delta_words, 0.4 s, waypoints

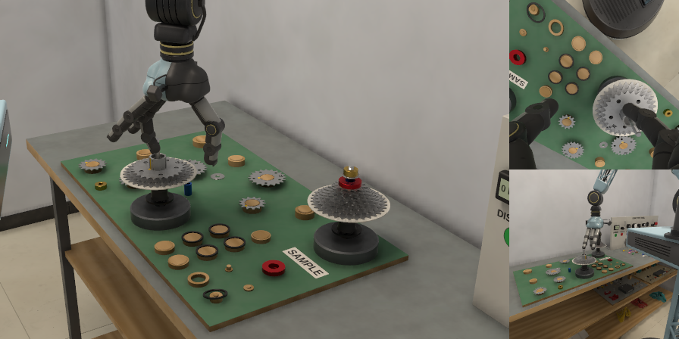R -137 539 1259, -1 100 1, -92 -2 39, 95, tips 0 -65 176, 30 125 157, 0 53 178, -30 120 161. Camera 740, 0 42 91, 100 -1 0

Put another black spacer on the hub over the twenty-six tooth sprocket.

R right 36 down 47 near 50 ccw 13 close 31t500514500i500500500m500481483r500505496
